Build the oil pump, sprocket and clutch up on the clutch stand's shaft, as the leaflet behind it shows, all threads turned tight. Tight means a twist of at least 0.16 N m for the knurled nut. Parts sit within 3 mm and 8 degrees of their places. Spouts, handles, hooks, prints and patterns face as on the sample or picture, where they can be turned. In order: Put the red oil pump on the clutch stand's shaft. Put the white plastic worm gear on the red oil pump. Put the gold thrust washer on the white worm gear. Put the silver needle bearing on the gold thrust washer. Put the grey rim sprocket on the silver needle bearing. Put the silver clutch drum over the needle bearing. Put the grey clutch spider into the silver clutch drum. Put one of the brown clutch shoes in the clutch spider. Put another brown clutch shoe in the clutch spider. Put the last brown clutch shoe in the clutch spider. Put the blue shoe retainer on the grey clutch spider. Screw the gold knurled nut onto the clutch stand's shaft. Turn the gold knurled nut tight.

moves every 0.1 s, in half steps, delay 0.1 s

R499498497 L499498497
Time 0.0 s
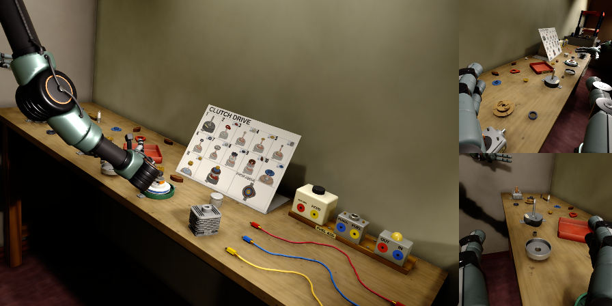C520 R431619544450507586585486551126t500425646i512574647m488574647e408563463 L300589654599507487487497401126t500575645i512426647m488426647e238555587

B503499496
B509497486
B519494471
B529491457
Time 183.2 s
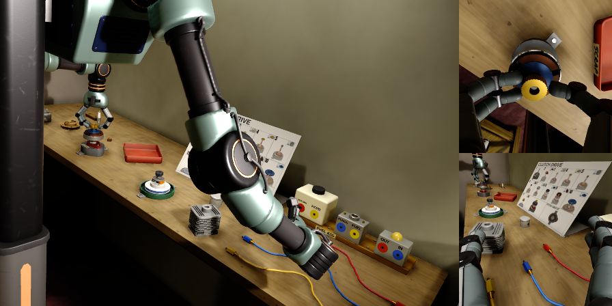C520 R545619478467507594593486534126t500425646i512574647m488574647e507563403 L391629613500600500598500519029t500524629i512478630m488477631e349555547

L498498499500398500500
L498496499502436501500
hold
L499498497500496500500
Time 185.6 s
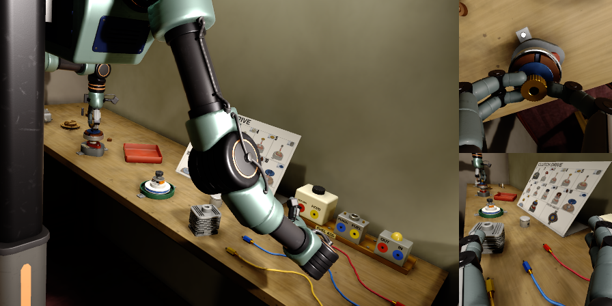C520 R545619478467507594593486534126t500425646i512574647m488574647e507563403 L391629613500600500521500402020t500519628i512482629m488482630e349555547

L497496501500616500500
L497498501500616500500
L497498503500614500500
L499496504500612500500
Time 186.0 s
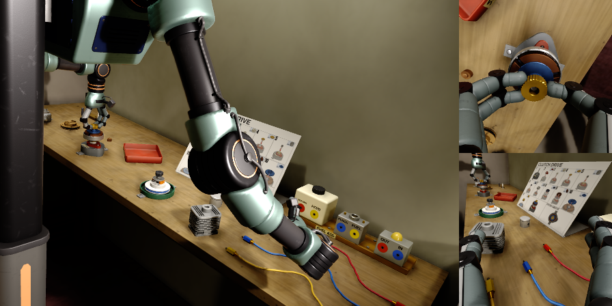C520 R545619478467507594593486534126t500425646i512574647m488574647e508563403 L390630613500600500442500419020t500519628i512482629m488482630e348555547

L499496504500614500500
L499498504500616500500
L499498504500614500500
L501496503500606500500
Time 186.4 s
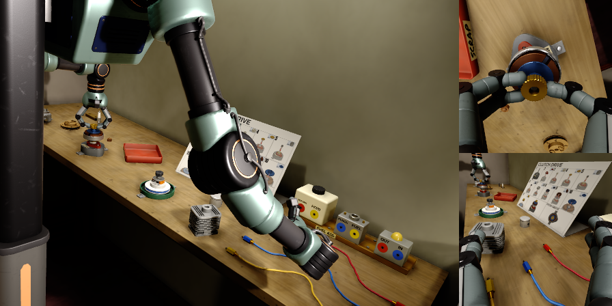C520 R545619478467507594593486534126t500425646i512574647m488574647e508563403 L390630613500600500401500486020t500519628i512482629m488482630e349555547

L501496503500570500500
L501498503500528500500
hold
hold
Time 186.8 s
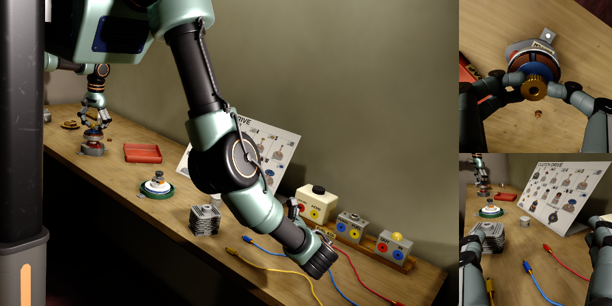C520 R545619478467507594593486534126t500425646i512574647m488574647e508563403 L390630613500600500404500528020t500519628i512482629m488482630e349555547

L501496503500540500500
L501496503500582500500
L501498503500602500500
L502498501500596500500
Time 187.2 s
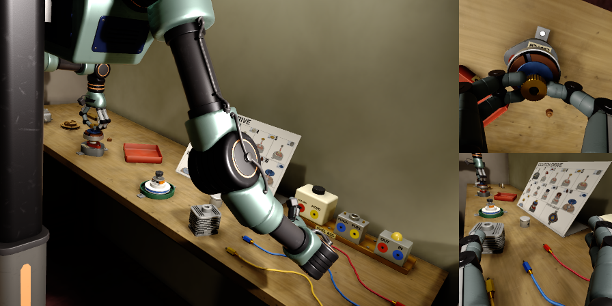C520 R545619478467507594593486534126t500425646i512574647m488574647e508563403 L390630613499600500420500560020t500519628i512482629m488482630e349555547

L502496501500564500500
hold
hold
hold
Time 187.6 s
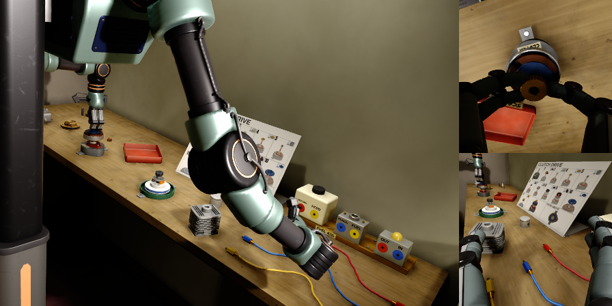C520 R545619478467507594593486534126t500425646i512574647m488574647e508563403 L390630613499600500448500586020t500519628i512482629m488482630e349555547

L502498501501542498500
L502498501500584500500
L502496501500602500500
L503498499500594500500
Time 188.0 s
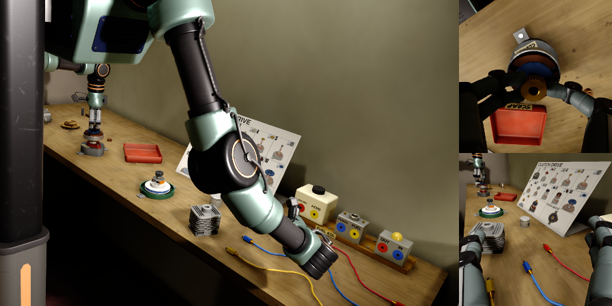C520 R545619478467507594593486534126t500425646i512574647m488574647e508563403 L390630613499600500484500599020t500519628i512482629m488482630e349555547

L501498498500562500500
L498496499500524500500
L498498499500506500500t500488494i500511496m500508497
hold
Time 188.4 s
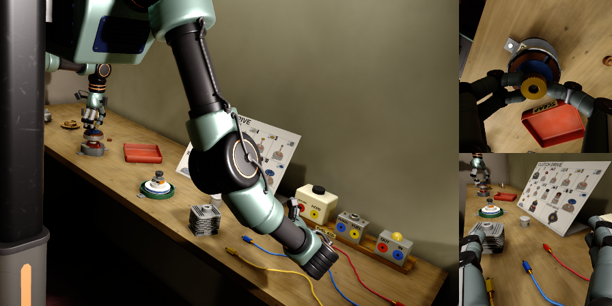C520 R545619478467507594593486534126t500425646i512574647m488574647e507563403 L391630613500600500520500598020t500518628i512481630m488483630e350555547

hold
L496498499500498500500t500491495i500509496m500506497
L496498499500496500500t500497499i500503499m500502499
L496498499500496500500t500501500i500499500m500499500
L496498499500488500500t500502500i500498500m500498500
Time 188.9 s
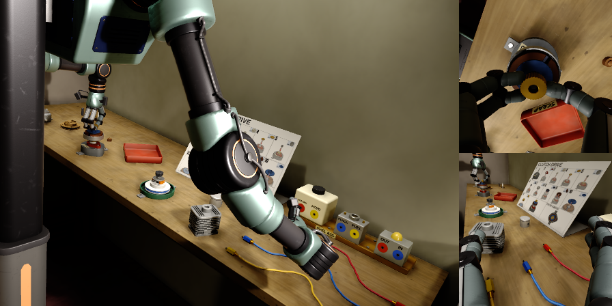C520 R545619478467507594593486534126t500425646i512574647m488574647e507563403 L391630613499600500517500598021t500519629i512480630m488482630e350555547

L496498499501456498500t500503500i500497500m500497500
L496498499501422498500
L498498499500406500500m500499499
L499500497500402500500i500500499
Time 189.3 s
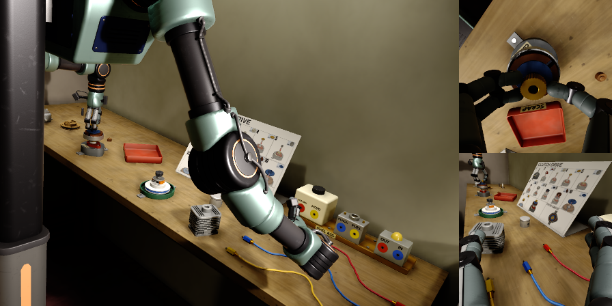C520 R545619478467507594593486534126t500425646i512574647m488574647e507563403 L390629614500600500479500598027t500522629i512477630m488479630e349555547

L499500497500400500500i500501500
L499498497500408500500i500501500
L499498497500440500500t500501500m500499500
hold
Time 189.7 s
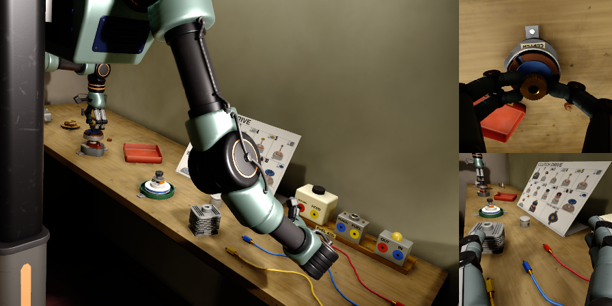C520 R545619478467507594593486534126t500425646i512574647m488574647e507563403 L390630613500600500422500563027t500522629i512478630m488479630e349555547

L499498497t500501501m500499501
Lt500501501i500499501m500499501
Lt500496501i500504501m500503501
L498498499500502500500t500495500m500505500
L498498499500506500500t500495500i500505500m500505500
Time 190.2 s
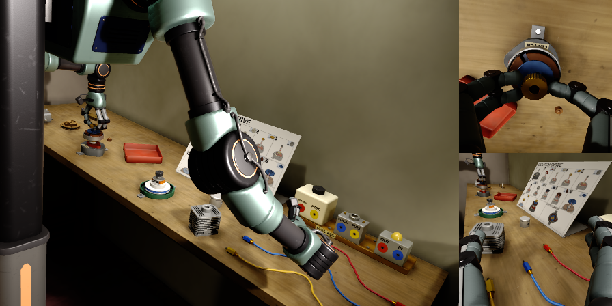C520 R545619478467507594593486534126t500425646i512574647m488574647e507563403 L390630613500600500420500560026t500522630i512479631m488479631e349555547

L501498498500506500500t500501500i500501500m500505500
L501498498502506501500t500495497i500507497m500505498
L498498499503508499500t500487492i500512493m500510494
L498498499501514498500t500485491i500513493m500511494
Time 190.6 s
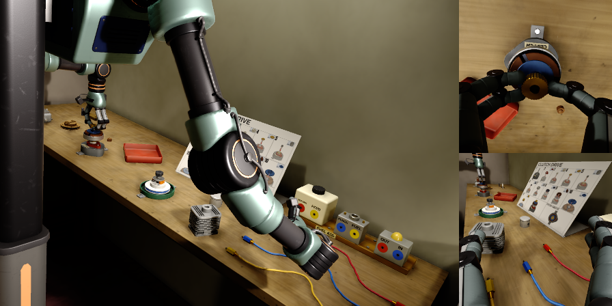C520 R545619478467507594593486534126t500425646i512574647m488574647e507563403 L391630613499600500423499563022t500521629i512481631m488482631e349555547

L498498499500542500500t500487493i500510495m500509495
L500496500499566502500t500486493i500513495m500511495
L501496498500552500500t500484491i500515493m500512494
Lt500483490i500517492m500514493
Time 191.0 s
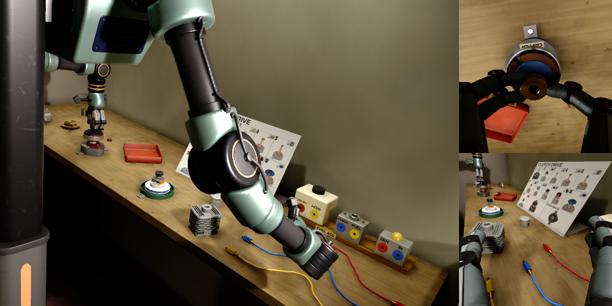C520 R545619478467507594593486534126t500425646i512574647m488574647e507563403 L391630614499600500446500584019t500519629i512481631m488483630e349555547

L499498497500506500500t500482489i500518491
hold
hold
hold
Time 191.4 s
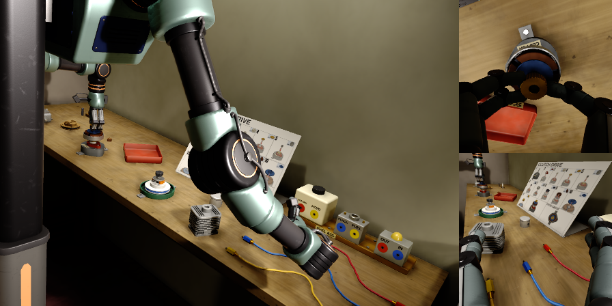C520 R545619478467507594593486534126t500425646i512574647m488574647e507563403 L391630614500600500449500586019t500519629i512481631m488484630e349555547

hold
L497496497
hold
L497496497
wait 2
L497496497500544500500
L497496497500586500500
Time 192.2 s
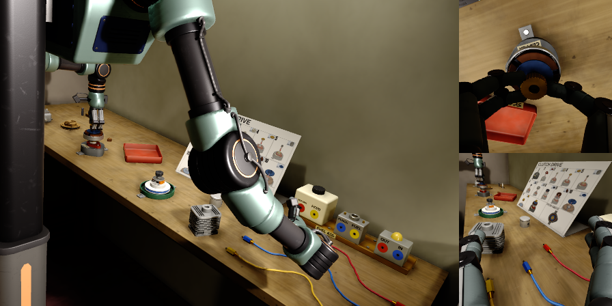C520 R545619479467507594593486534126t500425646i512574647m488574647e507563403 L391630614500600500458500591018t500519629i512481631m488485630e349555547

L495496496500604500500
L492496497500600500500i500520490m500509495
L489496496502566501500t500481489i500522489m500508495
Li500524488m500506496
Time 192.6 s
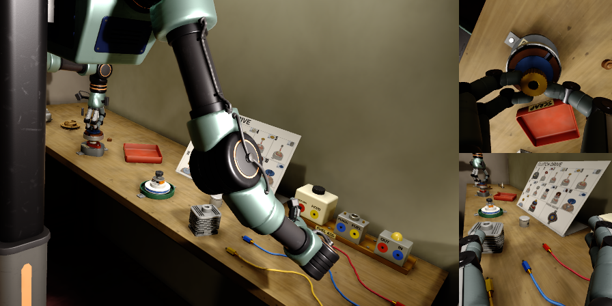C520 R546619478467507594593486534126t500425646i512574647m488574647e507563403 L392630613500600500519500598014t500517628i512479631m488492628e350556547

L485496499500508500500
Lt500483490i500524488m500504497
Lt500484491i500522489m500503497
Lt500488494i500517493m500502498
L485494499t500496498i500506498m500501499
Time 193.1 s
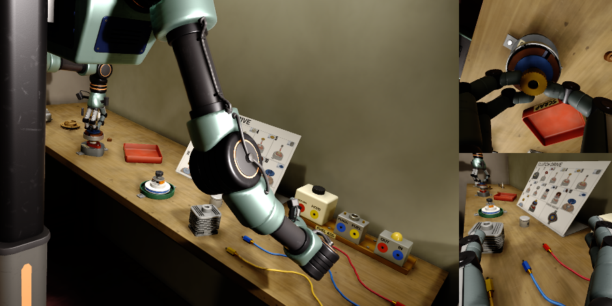C520 R546619478467507594593486534126t500425646i512574647m488574647e507563403 L392630613500600500521500598014t500517629i512479632m488492629e350556547

L484492499t500501500i500500501m500499500
L484488499t500502499i500499499m500498499
L484478499t500503499i500498499m500496499
L484456499t500504500i500497499m500495498
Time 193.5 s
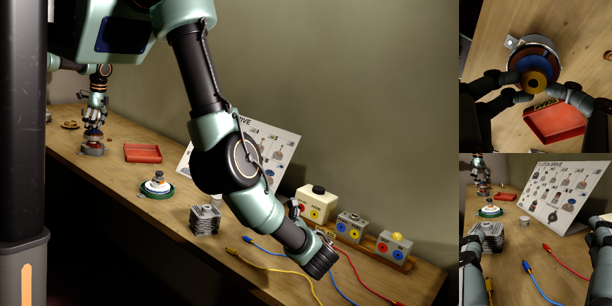C520 R546619479467507594593486534126t500425646i512574647m488574647e507563403 L392628613500600500522500598020t500520629i512476632m488489631e348555547

L486440497504504501500t500512500i500489500m500483498
L492452487511512499500t500514502i500488504m500477500
L502478469518522498500t500511502i500493501m500482502
L509490450524528498500m500490503
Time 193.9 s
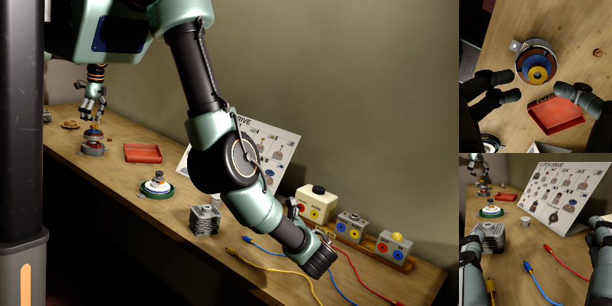C520 R545619479467507594593486534126t500425646i512574647m488574647e507563403 L390619610500600508530493595048t500533630i512466634m488469631e339548547

L511488436526528498500m500498502
L512486424525528500500
L511486419525526500500
L512486417525526502500
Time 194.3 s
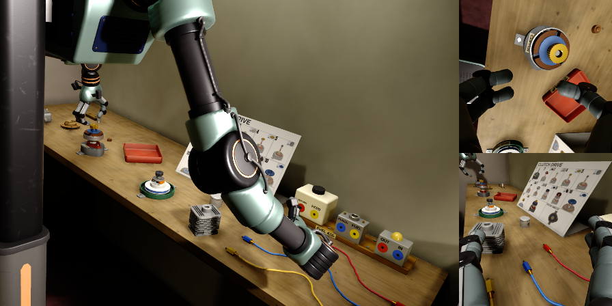C520 R545619478467507594593486534126t500425646i512574647m488574647e507563403 L393617596504596526549476584051t500535631i512466633m488467633e326540539

L513486420525526502500
L512486422526526505500
L510486427523524506500
L509486437520520505500
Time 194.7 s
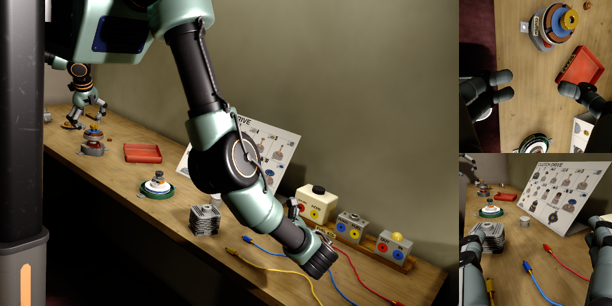C520 R545619478467507594593486534126t500425646i512574647m488574647e508563403 L396614580507591542564464568051t500535631i512466633m488467633e322543524

L507488449514514503500
L503494472508506503500
L499498489
hold
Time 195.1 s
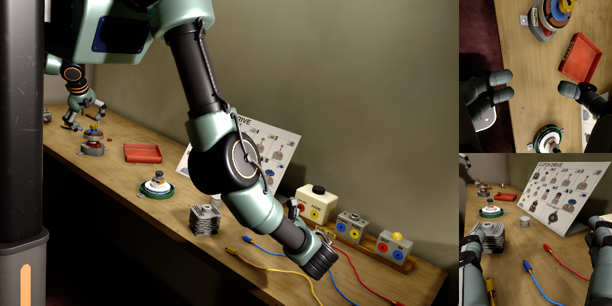C520 R545619478467507594593486534126t500425646i512574647m488574647e508563403 L398612573508588548569460561051t500535631i512466633m488467633e323546511

hold
hold
hold
L500500500
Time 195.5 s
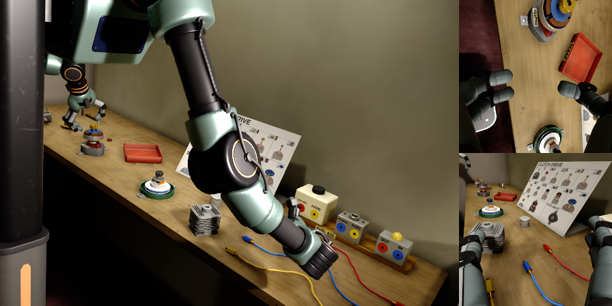C520 R545619478467507594593486534126t500425646i512574647m488574647e508563403 L397613574508588547569461561051t500535631i512466633m488467633e323546511

hold
hold
hold
hold
